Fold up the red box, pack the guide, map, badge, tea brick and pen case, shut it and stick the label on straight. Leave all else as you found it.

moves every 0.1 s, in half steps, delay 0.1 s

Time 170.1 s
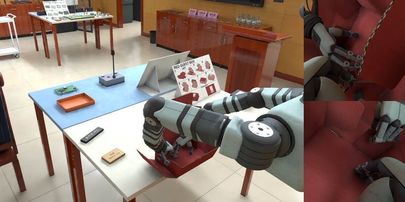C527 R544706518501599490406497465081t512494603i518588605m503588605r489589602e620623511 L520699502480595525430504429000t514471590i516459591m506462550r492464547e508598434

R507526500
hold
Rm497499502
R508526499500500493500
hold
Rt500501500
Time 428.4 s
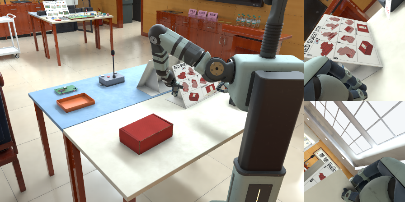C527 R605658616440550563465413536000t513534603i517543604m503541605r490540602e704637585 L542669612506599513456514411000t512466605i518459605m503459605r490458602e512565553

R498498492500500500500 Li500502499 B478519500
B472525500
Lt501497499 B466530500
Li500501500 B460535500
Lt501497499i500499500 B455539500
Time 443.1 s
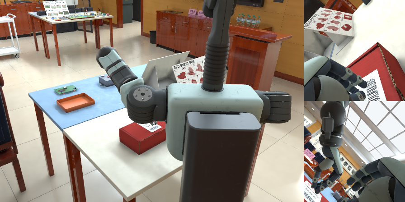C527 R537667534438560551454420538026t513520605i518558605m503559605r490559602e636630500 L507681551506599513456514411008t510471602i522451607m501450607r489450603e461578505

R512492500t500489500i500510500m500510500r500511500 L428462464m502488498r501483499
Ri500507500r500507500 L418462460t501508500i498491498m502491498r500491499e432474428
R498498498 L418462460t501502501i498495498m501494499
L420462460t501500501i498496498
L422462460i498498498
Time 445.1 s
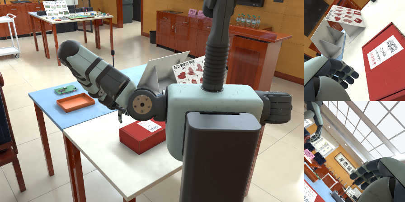C527 R540665534438560551454420538050t513508605i518570605m503570605r490571602e641626499 L472664534506599512456514411050t513492605i517429605m503429606r489429602e436564469

hold
hold
hold
hold
hold
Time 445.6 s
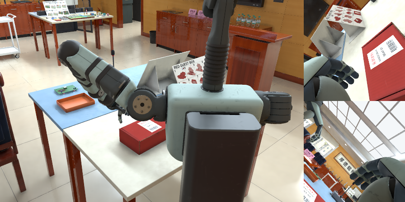C527 R540665534438560551454420538050t513508605i518570605m503570605r490571602e641626499 L472664534506599512456514411050t513492605i517429605m503429606r489429602e436564469

done
